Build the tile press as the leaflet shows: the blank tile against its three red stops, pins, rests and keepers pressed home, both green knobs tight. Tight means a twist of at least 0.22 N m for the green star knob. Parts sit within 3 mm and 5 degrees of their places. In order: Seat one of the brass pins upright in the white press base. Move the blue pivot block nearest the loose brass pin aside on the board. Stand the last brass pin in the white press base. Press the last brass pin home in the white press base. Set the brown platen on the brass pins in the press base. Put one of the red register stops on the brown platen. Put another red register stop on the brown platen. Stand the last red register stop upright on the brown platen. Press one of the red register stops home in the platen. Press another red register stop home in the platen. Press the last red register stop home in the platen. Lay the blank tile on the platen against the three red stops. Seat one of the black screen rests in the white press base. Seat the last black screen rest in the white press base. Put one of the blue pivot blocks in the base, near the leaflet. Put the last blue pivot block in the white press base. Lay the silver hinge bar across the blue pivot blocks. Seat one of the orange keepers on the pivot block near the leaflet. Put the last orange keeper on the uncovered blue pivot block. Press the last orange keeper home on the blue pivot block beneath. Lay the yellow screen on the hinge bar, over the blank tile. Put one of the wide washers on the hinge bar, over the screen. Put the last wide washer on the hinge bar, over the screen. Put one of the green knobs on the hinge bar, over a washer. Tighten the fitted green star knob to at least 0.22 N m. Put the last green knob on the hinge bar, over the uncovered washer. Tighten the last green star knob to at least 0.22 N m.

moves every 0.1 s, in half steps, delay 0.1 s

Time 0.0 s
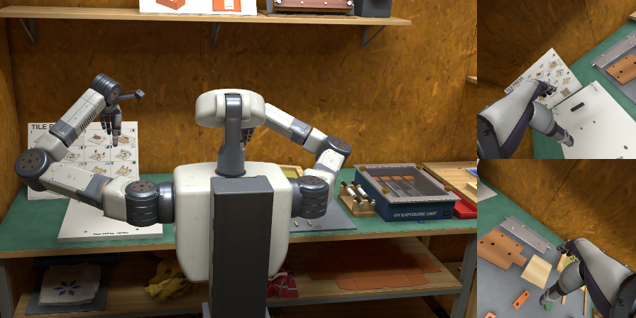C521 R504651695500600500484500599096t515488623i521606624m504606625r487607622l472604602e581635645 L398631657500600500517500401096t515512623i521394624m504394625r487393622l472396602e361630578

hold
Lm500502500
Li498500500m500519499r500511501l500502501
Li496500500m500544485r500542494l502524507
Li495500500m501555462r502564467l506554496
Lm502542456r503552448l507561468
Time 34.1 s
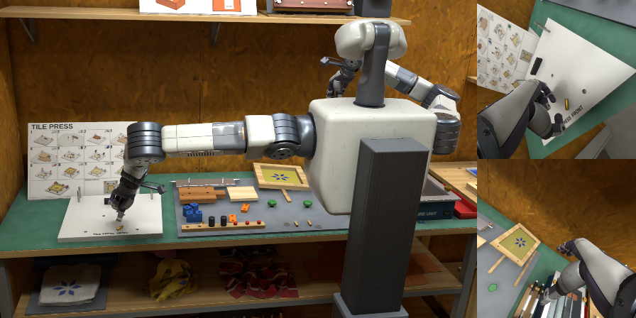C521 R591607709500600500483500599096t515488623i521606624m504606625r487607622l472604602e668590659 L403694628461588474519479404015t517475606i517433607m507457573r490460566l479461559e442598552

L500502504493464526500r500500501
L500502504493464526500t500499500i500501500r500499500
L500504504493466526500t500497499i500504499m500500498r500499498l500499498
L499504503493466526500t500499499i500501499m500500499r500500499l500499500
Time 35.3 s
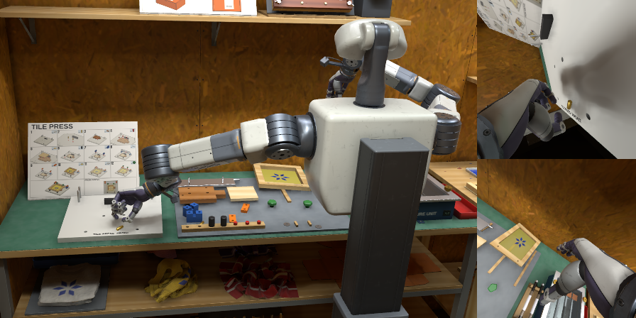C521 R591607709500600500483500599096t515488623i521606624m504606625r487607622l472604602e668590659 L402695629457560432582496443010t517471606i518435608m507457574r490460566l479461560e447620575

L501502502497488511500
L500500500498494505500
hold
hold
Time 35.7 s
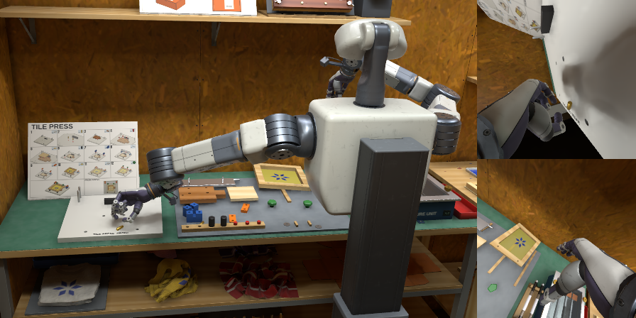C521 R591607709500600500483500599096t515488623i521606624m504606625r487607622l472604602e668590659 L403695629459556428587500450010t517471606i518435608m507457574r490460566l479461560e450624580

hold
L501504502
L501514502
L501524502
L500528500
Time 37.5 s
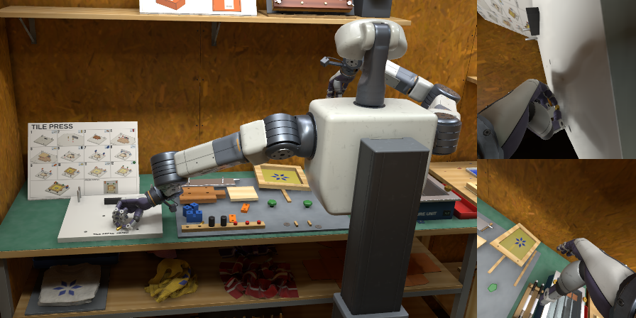C521 R591607709500600500483500599096t515488623i521606624m504606625r487607622l472604602e668590659 L403703629458556429586500449002t517466606i518441608m507457574r490460566l479461560e452628582

Lt500497500i501506500
Lt501500499i501502498
Lt501497497i501504496m500500498r500500498l500500498
Lt501494495i501507494m500500497r500500497
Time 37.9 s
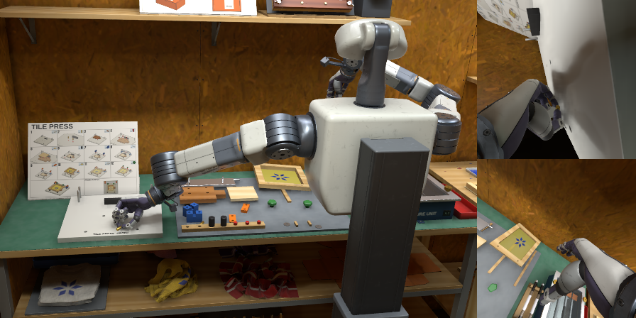C521 R591607709500600500483500599096t515488623i521606624m504606625r487607622l472604602e668590659 L403703629458556429586500449000t517465607i519444609m507457574r490460566l479461560e452628582

Lt501493496i501507496m500500497l501500497
L500502500t501492497m500500497r500500497
Lm500500497r500500497l501499498
Lm500500497l500500498
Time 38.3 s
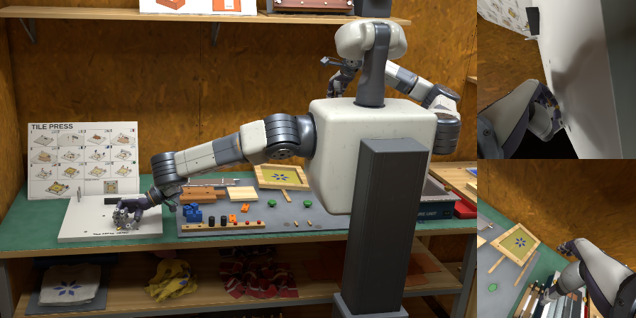C521 R591607709500600500483500599096t515488623i521606624m504606625r487607622l472604602e668590659 L403703629458556429586500449000t518465606i519445607m507457571r490460563l479461557e452628582

Lm500500497r500500497l500500498
hold
Li502508496m500500497r500499497l500499498
L500496500
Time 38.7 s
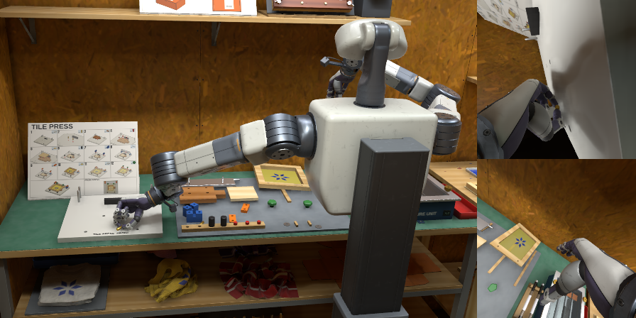C521 R591607709500600500483500599096t515488623i521606624m504606625r487607622l472604602e668590659 L403703629458556429586500449000t517465606i519445608m507456567r491460559l479460554e452628582

L500486500i501508496m500500497r499499498l500499498
L496478502504498500500
L492478506517494498500t500495497i500505497m500499498r499499498l500499498
L489482513527490495500t500497498i500503498l500499499
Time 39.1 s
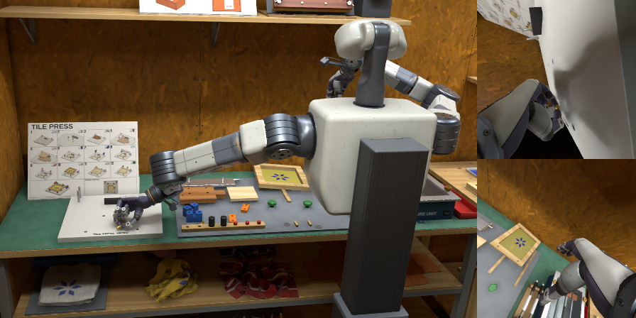C521 R591607709500600500483500599096t515488623i521606624m504606625r487607622l472604602e668590659 L403701629458557429586500450000t518465606i519445608m507456564r490459557l479459552e451627581

L483486516533488494500m500499500r500499500
L482488517537488494500m500500501l500500501
L482490517540488495500m500500502r500500502
L482490517540488495500
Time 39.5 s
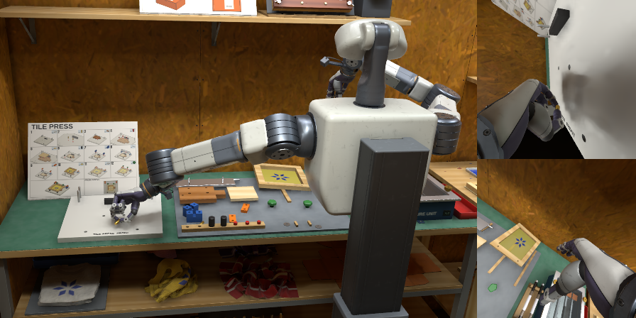C521 R591607709500600500483500599096t515488623i521606624m504606625r487607622l472604602e668590659 L400698632465572440590507457000t518465606i519445608m507455563r490458556l478458551e450624578

L482492517539488493500
L482492517539488493500
L482494517537488494500
L482494517537488494500
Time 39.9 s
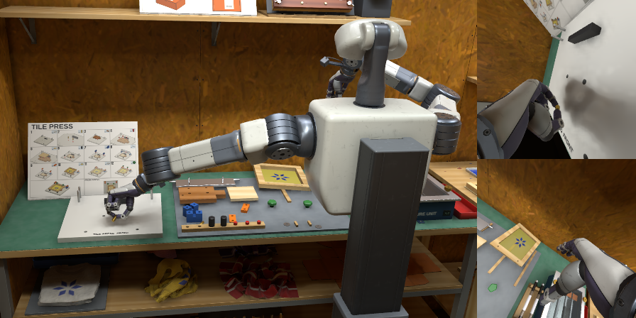C521 R591607709500600500483500599096t515488623i521606624m504606625r487607622l472604602e668590659 L397697636473587458593513467000t518465606i519445608m507456565r490458558l478458552e448622574

L482496517539488493500
L482498517540488495500e493486483
L482498517540488495500e493484483
L482498517539488493500
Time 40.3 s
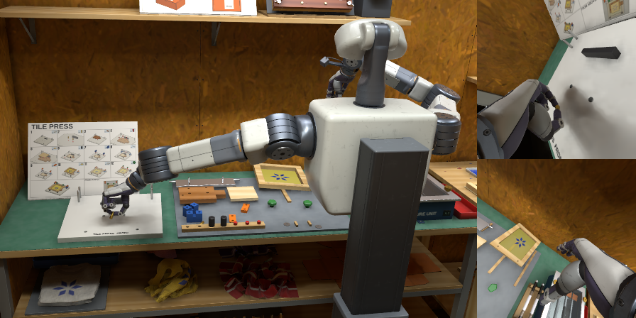C521 R591607709500600500483500599096t515488623i521606624m504606625r487607622l472604602e668590659 L394697640479596480596516479000t518465606i519445608m507456565r490458558l478458552e447620571

L481498515537486494500
L483502516537486494500
L483504516537488494500
L483504516540488495500
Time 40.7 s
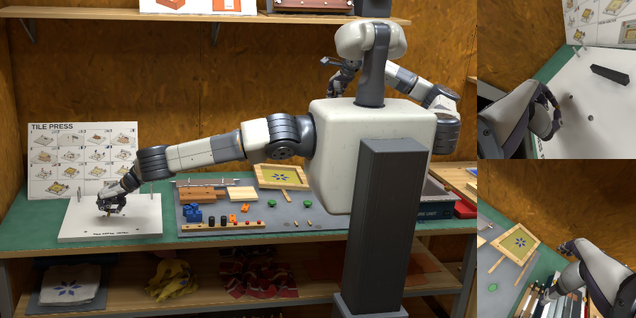C521 R591607709500600500483500599096t515488623i521606624m504606625r487607622l472604602e668590659 L390697644484599503598516491000t518465606i519445608m507456565r490458558l478458552e446618568

L482504514540488495500
L483504516539488493500
L482506517539488493500
L483508516537488494500
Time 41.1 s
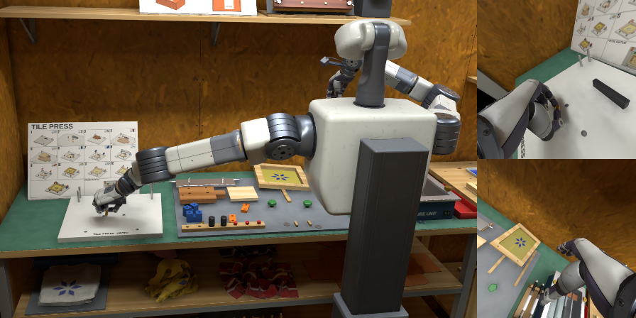C521 R591607709500600500483500599096t515488623i521606624m504606625r487607622l472604602e668590659 L387697648487595528599512503000t518465606i519445608m507456565r490458558l478458552e446619566

L485510515536488495500
L489510513531490495500
L491510509525492496500
L494506506517494498500
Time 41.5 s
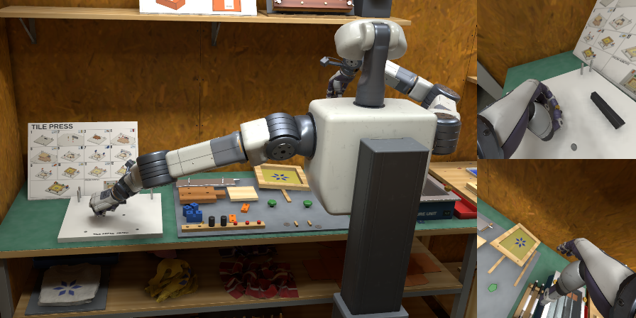C521 R591607709500600500483500599096t515488623i521606624m504606625r487607622l472604602e668590659 L384699652488586549599506513000t518465606i519445608m507456565r490458558l478458552e447622565

L496502502
hold
hold
hold
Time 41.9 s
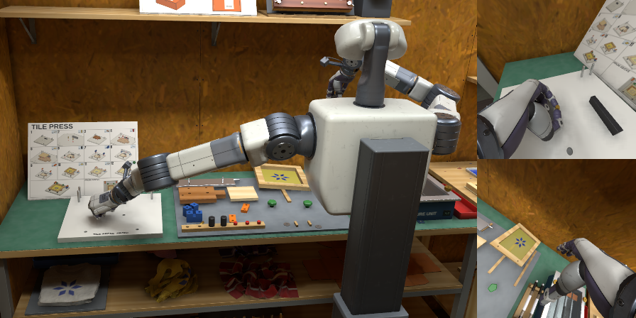C521 R591607709500600500483500599096t515488623i521606624m504606625r487607622l472604602e668590659 L383700653488583555599504516000t518465606i519445608m507456565r490458558l478458552e447623565

hold
L498504501504500503500
L497510499506500503500
L499516498
L499514498
L500510500
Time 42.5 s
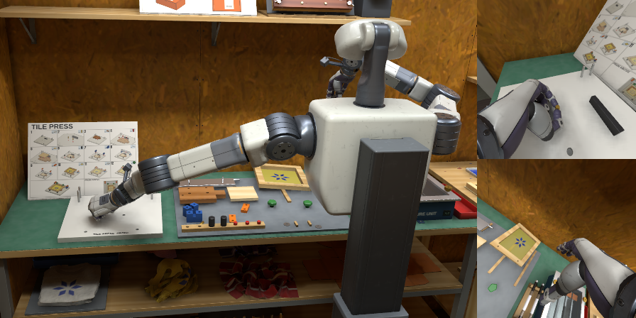C521 R591607709500600500483500599096t515488623i521606624m504606625r487607622l472604602e668590659 L383701653486581557599505516000t518465606i519445608m507456565r490458558l478458552e448625565

Li501503499
hold
hold
L498506501t500494498i500505498
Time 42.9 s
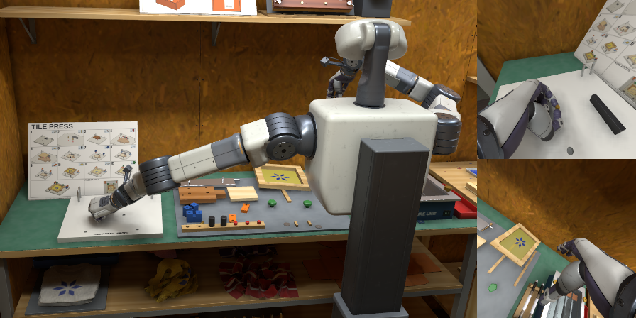C521 R591607709500600500483500599096t515488623i521606624m504606625r487607622l472604602e668590659 L383702653486581557599505516000t518465606i519445608m507455565r490458558l478458552e448626565

L498510501t501492497i501507497m500500499r500499499
L500514500t501491496i501508496l501500499
L500516500t501490495i502509495m500500498r500499498
L500518500t501488494i502510494
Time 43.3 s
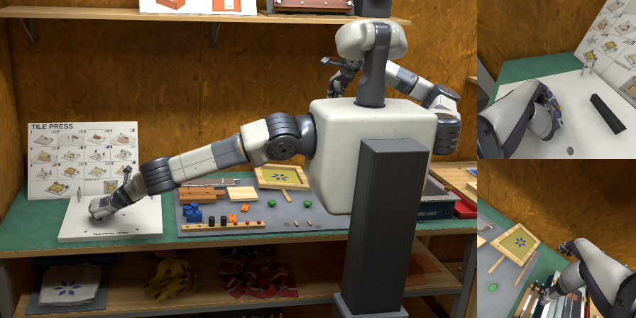C521 R591607709500600500483500599096t515488623i521606624m504606625r487607622l472604602e668590659 L383703653486581557599505516000t518465606i519445608m507455564r490457557l478458552e449626566

L498522501t501487493i502511494
L498524501
L498524501
L498514501t501488494i500511493m500499500
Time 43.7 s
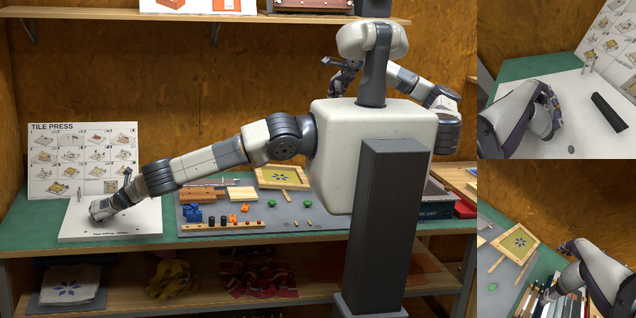C521 R591607709500600500483500599096t515488623i521606624m504606625r487607622l472604602e668590659 L383704653486581557599505516000t518465606i521445608m507455563r490457556l478458551e449628567

L498508501
L496502502
L498498501t501491496i500509495
L498496501t500497499i500503499
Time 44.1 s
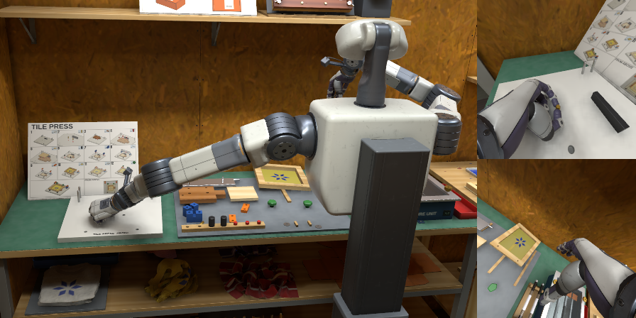C521 R591607709500600500483500599096t515488623i521606624m504606625r487607622l472604602e668590659 L383704653486581557599505516000t518465606i520445608m507455563r490457556l478458551e449627566

L498496501t500501500i500499500
L498494501t501503500i501497500
Lt501505500i501494500
Lt500507501i499492500m500501505r500501502l500501501
